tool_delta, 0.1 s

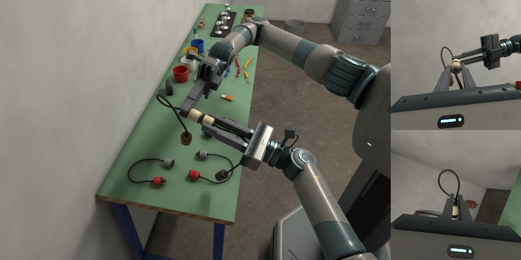R -43 478 586, -45 17 -88, -13 96 25, 14. L 25 497 555, -88 -22 42, 44 -6 90, 31. Camera 829, -2 69 73, 100 3 0

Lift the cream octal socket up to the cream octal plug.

R500500500500500500501 L500500500500500500490
